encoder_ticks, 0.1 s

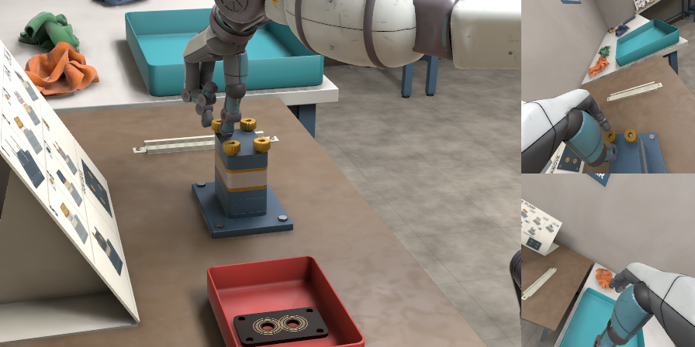R joints 29 106 -4 127 85 -58 42, 545 -429 445, 0 0 -100, 100 0 0, 119, tips 21 -14 152, 30 130 154, 6 130 155. L joints 77 44 -70 94 79 -55 -16, 738 122 134, -1 1 -100, -52 86 1, 16, tips 21 -33 153, 23 -83 155, 9 -54 93. Torso joints 524. Camera 837 1342 585, -12 -91 -40, -99 13 1
2381,3253,2006,3493,3010,1384,2522,119,21,-14,152,30,130,154,6,130,155,2927,2551,1255,3113,2946,1421,1864,16,21,-33,153,23,-83,155,9,-54,93,524

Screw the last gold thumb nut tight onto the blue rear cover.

2380,3254,2007,3493,3010,1384,2522,119,21,-14,152,30,130,154,6,130,155,2909,2566,1255,3179,2752,1425,2179,8,21,-38,153,23,-78,155,9,-53,92,524
